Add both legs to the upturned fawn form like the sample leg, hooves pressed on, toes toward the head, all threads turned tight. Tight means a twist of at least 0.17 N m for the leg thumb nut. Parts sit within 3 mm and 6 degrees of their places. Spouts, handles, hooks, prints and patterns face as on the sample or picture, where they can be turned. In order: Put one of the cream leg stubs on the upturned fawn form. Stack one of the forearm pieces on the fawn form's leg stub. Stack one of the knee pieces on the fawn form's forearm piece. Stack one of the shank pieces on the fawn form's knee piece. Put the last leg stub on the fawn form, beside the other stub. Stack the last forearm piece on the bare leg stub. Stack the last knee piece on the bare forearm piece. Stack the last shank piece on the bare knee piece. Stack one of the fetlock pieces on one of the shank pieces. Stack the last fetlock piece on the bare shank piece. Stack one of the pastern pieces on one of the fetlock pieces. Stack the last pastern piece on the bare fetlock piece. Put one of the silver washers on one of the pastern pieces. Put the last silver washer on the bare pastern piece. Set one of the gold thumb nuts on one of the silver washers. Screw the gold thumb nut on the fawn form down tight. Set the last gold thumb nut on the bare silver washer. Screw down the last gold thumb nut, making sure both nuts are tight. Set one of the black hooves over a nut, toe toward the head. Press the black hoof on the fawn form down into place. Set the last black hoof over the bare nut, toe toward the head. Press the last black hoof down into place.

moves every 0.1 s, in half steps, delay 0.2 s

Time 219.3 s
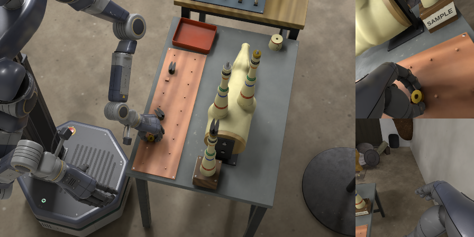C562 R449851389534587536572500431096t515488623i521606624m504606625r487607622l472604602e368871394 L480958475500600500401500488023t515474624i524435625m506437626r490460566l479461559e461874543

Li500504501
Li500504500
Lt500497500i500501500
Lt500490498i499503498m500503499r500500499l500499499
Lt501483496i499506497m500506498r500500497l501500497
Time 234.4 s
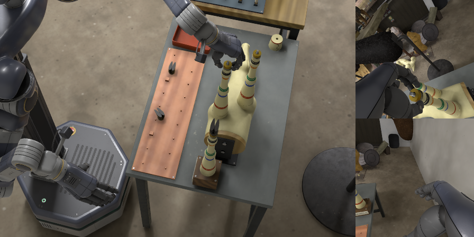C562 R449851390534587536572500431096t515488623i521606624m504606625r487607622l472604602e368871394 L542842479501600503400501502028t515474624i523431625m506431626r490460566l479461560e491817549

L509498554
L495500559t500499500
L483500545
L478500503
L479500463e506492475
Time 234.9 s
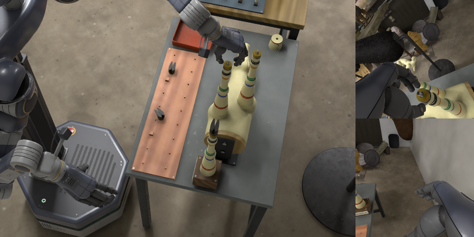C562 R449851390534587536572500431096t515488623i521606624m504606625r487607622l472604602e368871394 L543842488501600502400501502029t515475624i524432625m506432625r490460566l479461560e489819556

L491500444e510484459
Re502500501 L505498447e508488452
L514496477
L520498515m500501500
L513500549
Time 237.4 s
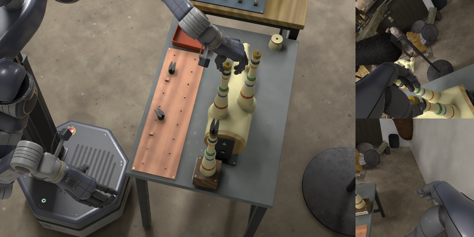C562 R449851389534587536572501431096t515488623i521606624m504606625r487607622l472604602e368871394 L544842481501600503400501502029t517475625i524432625m506431625r490460566l479461560e491817551

L479500531t496495499
L477500486t499498500
L484498452
L498498444e510488453
L510498457e507486460
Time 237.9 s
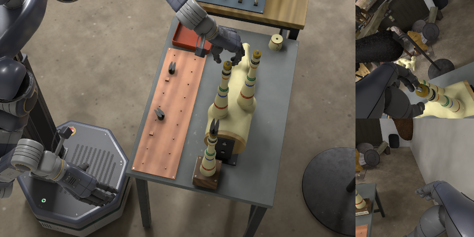C562 R449851390534587536572500431096t515488623i521606624m504606625r487607622l472604602e368871394 L541842484501600502400501502029t515474625i524430626m506431625r490460566l479461560e490819553

L516498495e502494488
L518498534e497498522
L506500557
L492500561
L483498532t497496499
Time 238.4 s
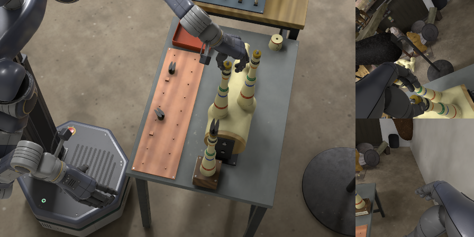C562 R449851389534587536572500431096t515488623i521606624m504606625r487607622l472604602e368871394 L544842482501600503400501502030t517477625i524432625m506431625r490460566l479461560e491817550

L475500494
L482500458
L493498445
L502498475t500501500
L508498513
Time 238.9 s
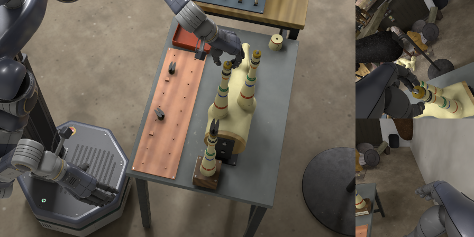C562 R449851390534587536572500431096t515488623i521606624m504606625r487607622l472604602e368871394 L541843481501600503400501502029t515474624i524431625m506429626r490460566l479461560e490818551

L506498525m500503499
Lm500501500
hold
hold
hold
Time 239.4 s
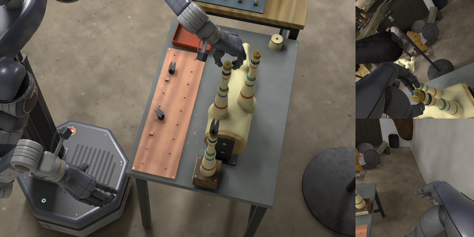C562 R449851390534587536572500431096t515488623i521606624m504606625r487607622l472604602e368871394 L543842483501600503400501502028t514475624i524432625m506432625r490460566l479461560e490818552

hold
L499498504t501495500i500505500m500505500
hold
Lt500495500i500505500m500505500
Lt500501500i500505500m500506500
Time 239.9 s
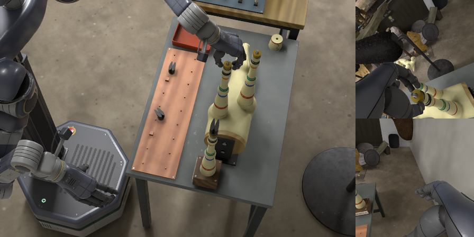C562 R449851389534587536572500431096t515488623i521606624m504606625r487607622l472604602e368871394 L543842483501600503400501502024t515473625i524434625m506434626r490460566l479461560e490818552

Li500505500m500501500
Lt500491498i499503499m500504498r500500499
Lt502476493i499507497m500508496r500500497l500499498
Lt503465486i498512494m499514493l501500497
Lt504465485i498515494m499515492r500500497l501500497
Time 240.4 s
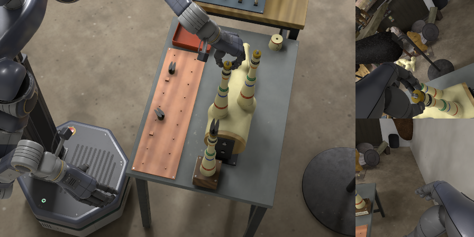C562 R449851389534587536572500431096t515488623i521606624m504606625r487607622l472604602e368871394 L543842483501600503400501502019t515472625i524438625m506438625r490460565l479461559e490818552

Lm499517492r500500497l501499497
Lt503467486r500500497l501500497
Lr500500497l500500498
Lr500500497l500500498
L499498502500516500500
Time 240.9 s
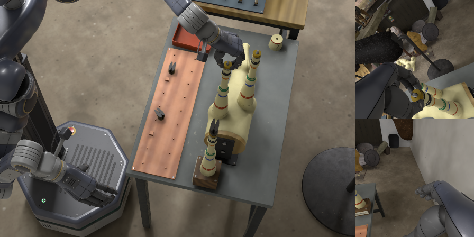C562 R449851389534587536572500431096t515488623i521606624m504606625r487607622l472604602e368871394 L543843483501600503400501502017t516470624i524439625m506438625r490460560l479461554e490818552

L499498502500542500500r500499498l500499498e494504532
L499498502500560500500
L499498502499566502500
L499498502499566502500t501466486m499516493r500499499l500499499
L499498502500566500500
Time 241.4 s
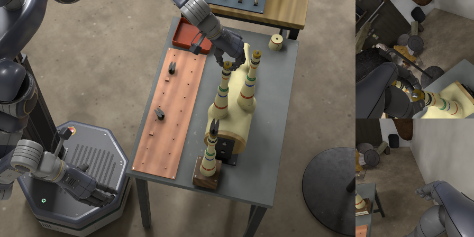C562 R449851389534587536572500431096t515488623i521606624m504606625r487607622l472604602e368871393 L543843483501600503406500534017t517470624i524439625m506438625r490459558l479460552e489820557

L497498501500566500500e495512509
L497498501501568503500t498466485m500514493r499499499l500499499
L497498501499552502500
L498498499498526499500
Lt495467485i497516494r500499499
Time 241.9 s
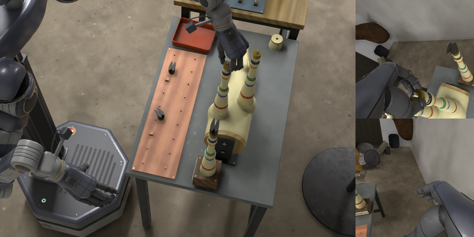C562 R449851389534587536572500431096t515488623i521606624m504606625r487607622l472604602e368871394 L543843483501600502445498583017t520470625i524438625m506439625r490458556l478458551e488824560

hold
hold
L497498501502528501500
L497498501502556501500t493467485
L497498501501566503500
L497498501501566503500
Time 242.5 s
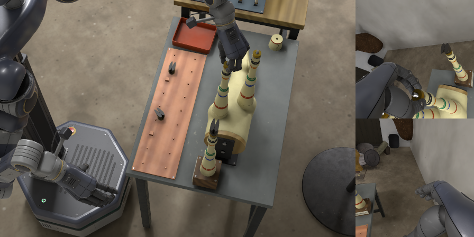C562 R449851389534587536572500431096t515488623i521606624m504606625r487607622l472604602e368871394 L543843483501600503460498592017t520470624i524438625m507439625r490457556l478458551e488824558

L497498501500568500500e513470449
L497498501500564500500t491467485m499513494
L496498501500540500500
L492498499500516500500
Lt498467486i497519493m500510495
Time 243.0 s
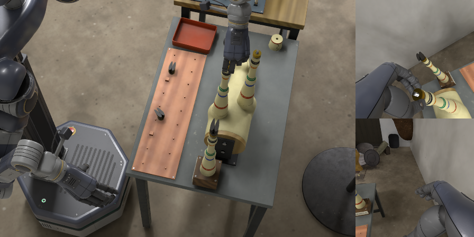C562 R449851389534587536572500431096t515488623i521606624m504606625r487607622l472604602e368871394 L544843483501600502516498599016t515470624i524436626m506441624r490457556l478458551e491818546

hold
Lt498475490i497515495m500507496
L494498500t499491498i499505499m500503499
L496498501t500501500i500499500m500499500
Lt500502500i500498500m500498500
L493498502t499502500i500497500m500497500
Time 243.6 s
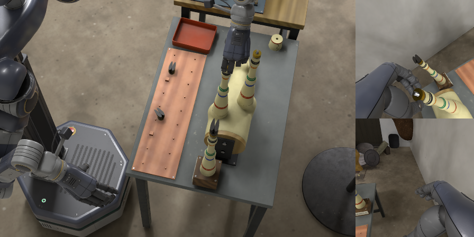C562 R449851389534587536572500431096t515488623i521606624m504606625r487607622l472604602e368871394 L543842483501600502519498598018t515471624i525435626m506441624r490457556l478458551e491818545

Lt499503500i500495500m500496500
L497496503502498501500t500506499i500494500m500489500r500501504l500502503
L497486503502490501500m500488500r500501503l501503505
L497476503501482498500t501503500i499498500m500492501r500502507l501502506
L499462504499472497500m500498501r500501504
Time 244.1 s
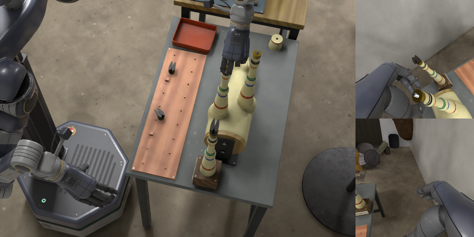C562 R449851389534587536572500431096t515488623i521606624m504606625r487607622l472604602e368871394 L543842483501600503518497598032t514477624i525429626m506432625r490458558l478459552e491817546

L501454504498466499500l500500504
L508466507498462499500t500499500r500500502l500500502e499484523
L516486510500462500500m500501500r500500502l500500502
L521496513500462500500r500500502
L523498512498462499500r500500502
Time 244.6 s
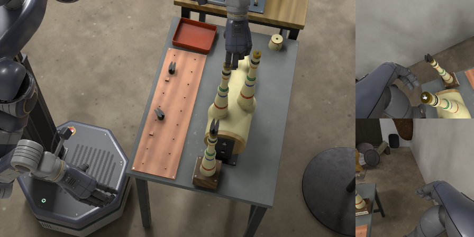C562 R449851389534587536572500431096t515488623i521606624m504606625r487607622l472604602e368871394 L544833484501600502489498599036t515479624i524428626m506427626r490459563l478461558e490815552

L523500512498462499500
L523500514498462499500
L522498516500462500500
L523498514500462500500
L523498512499462497500
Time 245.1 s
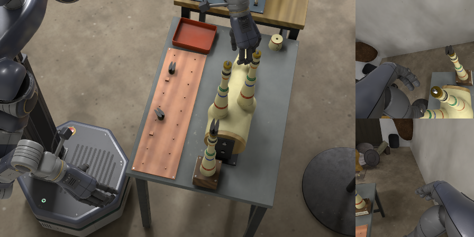C562 R449851389534587536572500431096t515488623i521606624m504606625r487607622l472604602e368871394 L551833487500600502454499589035t515478624i524428626m506428626r490459565l478460559e490815556

L523500514499462497500e500492506
L523500514500462500500e499486504
L523498514500462500500
L523498512500462500500
L523498512498462499500
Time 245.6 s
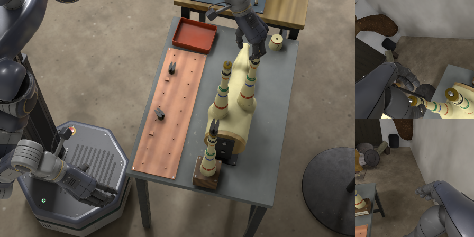C562 R449851389534587536572500431096t515488623i521606624m504606625r487607622l472604602e368871394 L558833490500600501425499566035t515478624i524428626m506428626r490459566l478460559e489813557

L521498511499462497500
L521500513501464498500
L517508512500468500500
L512520508500470500500
L505534504500476500500
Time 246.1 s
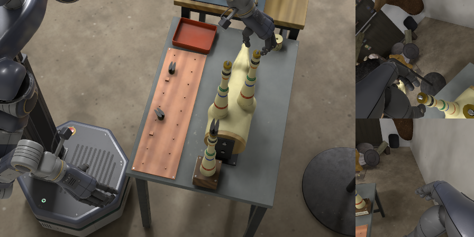C562 R449851389534587536572500431096t515488623i521606624m504606625r487607622l472604602e368871394 L565833493500600501407500536035t515478624i524428626m506428626r490459566l478460559e490811555

L499540502500482500500e500514500
L497532501499488497500e501512504
L497520503500492500500e499508502
L497508503500496500500
hold
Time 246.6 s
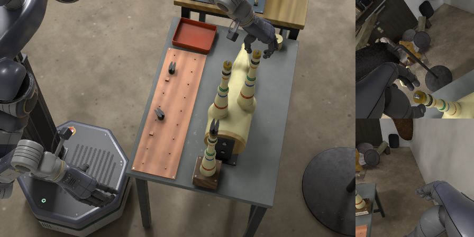C562 R449851389534587536572500431096t515488623i521606624m504606625r487607622l472604602e368871394 L567841494500600500402500519035t515478624i524428626m506428626r490459566l478460559e490813555

hold
Lt500496500i500505500m500505500
Lt500495500i500506500
Li500506500m500506500
Lt500496500i500506500m500506500
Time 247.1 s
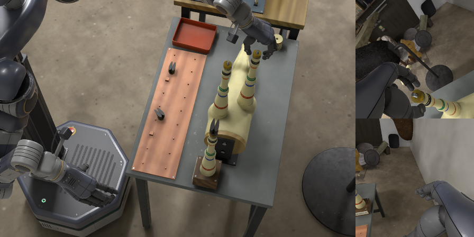C562 R449851389534587536572500431096t515488623i521606624m504606625r487607622l472604602e368871394 L566842494500600500401500517031t515477624i524431626m506430626r490459566l478460559e490814555

Lt500496500i500506500m500506500
Lt500496500i500506500m500506500
Lt500495499i499504499m500503499
Lt501482494i498509496m500508495r500500498l501500498
Lt503470488i497515494m500514492r500500497
Lt504468486i497516493m500515492l501500497
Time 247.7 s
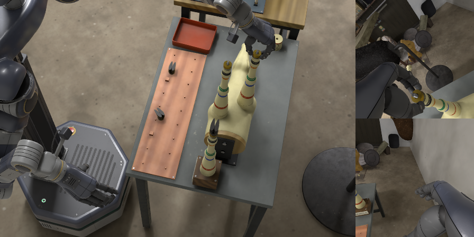C562 R449851389534587536572500431096t515488623i521606624m504606625r487607622l472604602e368871394 L567842494500600500402500517020t515473625i524438626m506437626r490459565l478460559e490814555

Lt504468487i497517494m499516493r500500497
Lr500500497l501500498
Ll500500498
Lr500500497l500500498
hold
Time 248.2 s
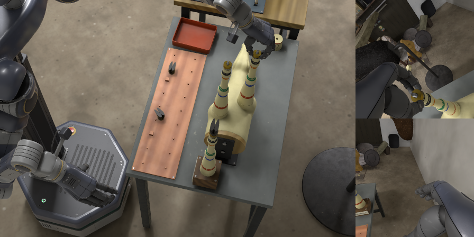C562 R449851389534587536572500431096t515488623i521606624m504606625r487607622l472604602e368871394 L566842494500600500402500517017t515470624i523439625m505438625r490460561l479460555e490814555

Lr500499497l500499498
hold
L499498504
Lr499499499l500499498
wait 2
L499498504500522500500r500499499
L499498504500544500500
L499498504500552500500
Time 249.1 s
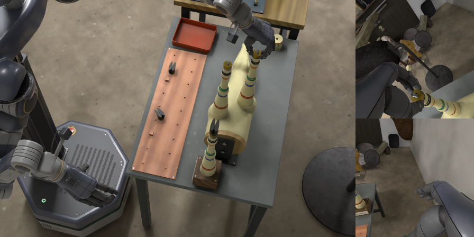C562 R449851389534587536572500431096t515488623i521606624m504606625r487607622l472604602e368871394 L566842494500600500402500520017t515470624i523439625m505438625r490458557l478459551e490815556

L497498501500552500500
L497498501500552500500t497468486i498518493m501512494
L496498501500554500500
L496498501500554500500t492469487e505494480
L497498501498550499500
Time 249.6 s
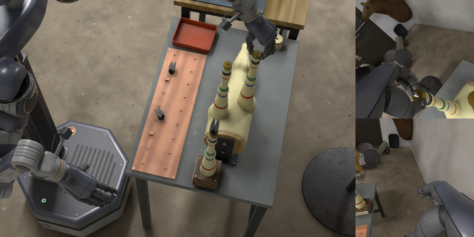C562 R449851390534587536572500431096t515488623i521606624m504606625r487607622l472604602e368871394 L567843494500600500419500559015t523470624i523438626m505441624r490458556l478459551e489817556

L497496503498532499500t490470487
hold
Lt488471487i497515494m500513494
hold
Lt495478492i497511496m500510496
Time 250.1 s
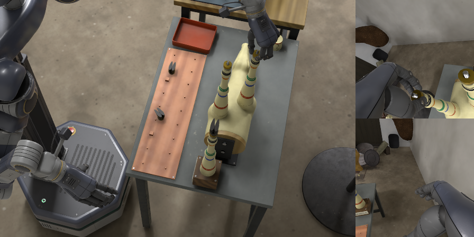C562 R449851389534587536572500431096t515488623i521606624m504606625r487607622l472604602e368871394 L566842494500600499444500583013t524468624i525441625m505440625r490458556l478459551e490817552

Lt496493498i499503499m501504499
L502498507503500499500t500501500i500499500m501499500
Lt500502500i500498500m501498500
L499498504t499503500i500497500m500496500
Lt498504500i500496500m500496500
L499492504t494513500i499486500m500487500r500500503l500500503
L497474503t490515500i499486500m501488500r500501504l500501503
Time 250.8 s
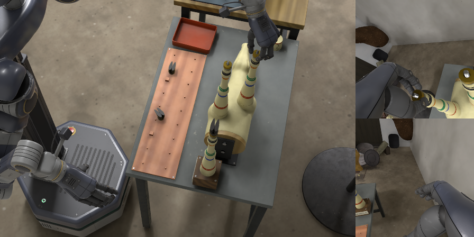C562 R449851389534587536572500431096t515488623i521606624m504606625r487607622l472604602e368871394 L566842494500600500444500583020t525471624i525437625m505436625r490458556l478459551e490816552

L493456502500498500500t492509500i499490500r500502507l501502506
L473446504500490500500t496502500m501497500r500501504l500501504
L451452507500482500500t499499500r500499503l500500503
L432478513500474500500r500500502l500500502e483510568
L419510515500468500500r500500502e474522578
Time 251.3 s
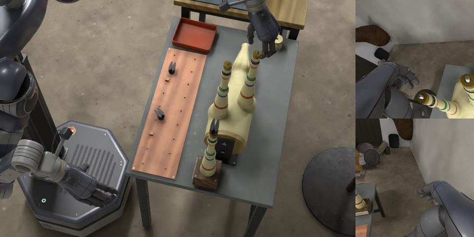C562 R449851389534587536572500431096t515488623i521606624m504606625r487607622l472604602e368871394 L563833494500600501440500580045t516484624i524423625m506424625r490459563l478460557e489813556

L411524514499464502500t499499500
L409526514499464502500r500500502l501500501
L410526512499464502500r500501501
L410528510500464500500r500501501
L412534510500464500500l500501501e482512530
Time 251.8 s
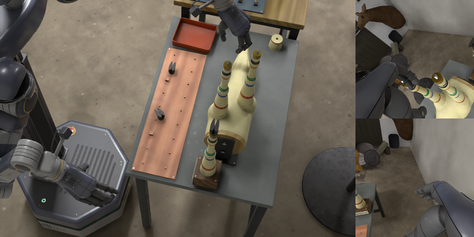C562 R449851390534587536572500431096t515488623i521606624m504606625r487607622l472604602e368871394 L541836498500600500418500557044t515483624i524423625m506424625r490459565l479460559e482819574

L414544511499464502500e483512524
L419556509499464502500e489520515
L425566509499464502500e492526504
L434578507499466502500e494534500
L443586506500468500500
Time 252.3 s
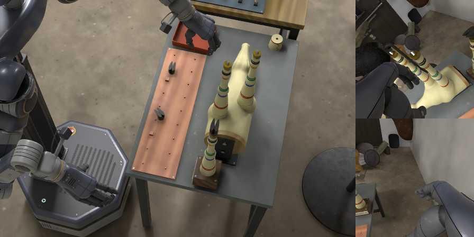C562 R449851389534587536572500431096t515488623i521606624m504606625r487607622l472604602e368871393 L518849500501600500403501525044t515482624i524423625m506424625r490460566l478461560e478825580

L452592505502470501500
L459594503501472503500
L466598501499474502500e491550484
L470600501500476500500e489548484
L472602503500476500500e486550485
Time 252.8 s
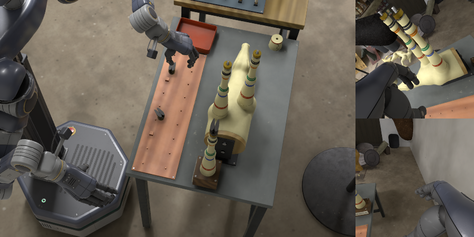C562 R449851389534587536572500431096t515488623i521606624m504606625r487607622l472604602e368871394 L505874502500600500400500496044t515482624i524423625m506424625r490460566l478461560e476838578

L472602503500476500500e484554480
L472600501500476500500e482554477
L472600501500476500500e480552477
L472600501500476500500e477552475
L472600501500476500500e473552474
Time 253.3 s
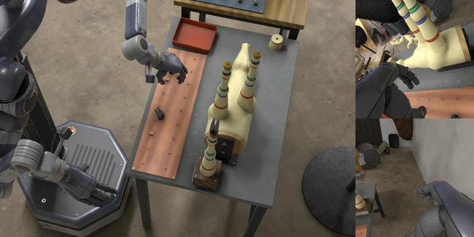C562 R449851389534587536572500431096t515488623i521606624m504606625r487607622l472604602e368871394 L497902502500600500404500474044t515482624i524423625m506424625r490460566l478461560e471853572

L472600503500476500500e471550473
L472600503500478500500e471548473
L474592502500480500500e472544471
L479584499500482500500e474538472
L488570498500488500500e479528474
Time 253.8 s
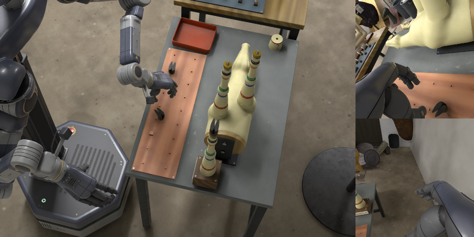C562 R449851389534587536572500431096t515488623i521606624m504606625r487607622l472604602e368871394 L490930502500600500412500453044t515482624i524423625m506424625r490460566l478461560e463867565

L496554494500494500500e487520477
L500536494500496500500e493512483
L501520496
L501508498
hold
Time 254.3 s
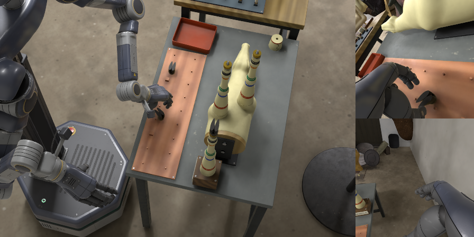C562 R449851389534587536572500431096t515488623i521606624m504606625r487607622l472604602e368871394 L488946500500600500416500445044t515482624i524423625m506424625r490460566l478461560e460872560

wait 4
L499500502
hold
hold
L500512500t500497500i500504500m500503500
L500526500t500496500i500505500m500505500
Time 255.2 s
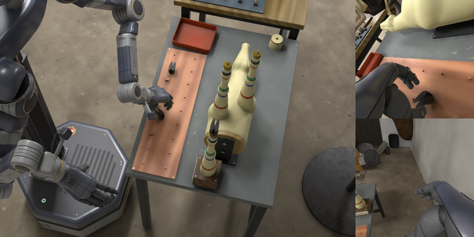C562 R449851389534587536572500431096t515488623i521606624m504606625r487607622l472604602e368871394 L488947500500600500416500445044t515482624i524423625m506424625r490460566l478461560e459872559

L499532502i500505500
L499530502t500497500i500505500m500505500
L497522501t500497500i500505500m500504500
L497512501i500505500m500504500
L499506502t500497500i500506500m500504500
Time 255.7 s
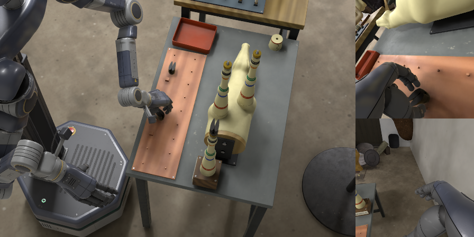C562 R449851389534587536572500431096t515488623i521606624m504606625r487607622l472604602e368871394 L488954500499600501416500445032t515478624i524431626m506431625r490460566l478461560e458874557

Lt500497500i500506500m500504500
Lt500497500i500506500m500504500
Lt500496500i500506499m500505500
Lt500501500i499500499m500505500
Lm500505500
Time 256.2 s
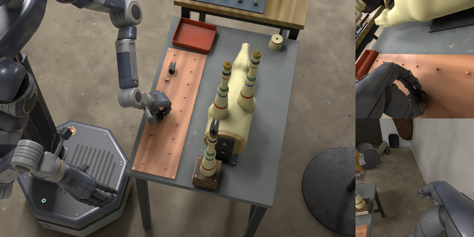C562 R449851389534587536572500431096t515488623i521606624m504606625r487607622l472604602e368871394 L488955500500600500416500446023t515475624i524438626m506437625r490460566l478461560e457874557

Lt500498500i499502500m501500500
Lt501491499i500505500m500501499r500500499l500500499
Lt501486497i499507499m500503498r500500497l501500497
Lt501486497i499507498m499505498
L498496499t501486497i499508498m500507498r500500497l501499497
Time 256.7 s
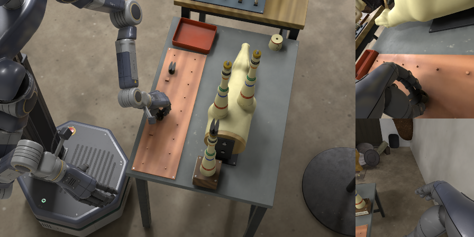C562 R449851389534587536572500431096t515488623i521606624m504606625r487607622l472604602e368871394 L488955500500600500416500445021t515475624i524438626m506439625r490460565l479461559e457874557

L498474499i499509497r500500497l501499497e510492508
L499448502e516484516
L508424503500504500500t502485496m499506497r500500497l500500498e520476522
L517406499500508500500t502484496m499506497r500500497l500500498e525470525
L532400500500512500500l500500498e532464524
